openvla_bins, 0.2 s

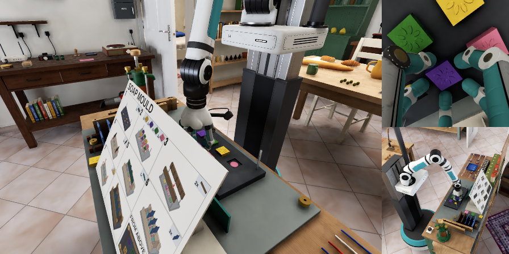R 19 61 657, 2 85 52, -87 27 -41, 46, tips 0 -32 147, 29 -9 146, 18 25 146, -18 25 146, -29 -9 146. Base. Camera 441, 0 -86 -52

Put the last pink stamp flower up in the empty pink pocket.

128 128 128 128 128 128 74 128 129 128 127 128 129 127 127 128 128 128 128 128 128 128 128 128 128
